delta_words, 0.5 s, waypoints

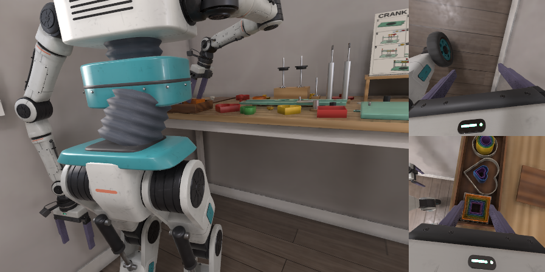R -59 110 1124, -35 91 23, 56 0 83, 75. L -567 628 786, 0 100 0, -95 0 31, 128. Base. Camera 988, -2 26 97, 100 7 0

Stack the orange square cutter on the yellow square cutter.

R down 17 tipaway 0 close 4 B500500500
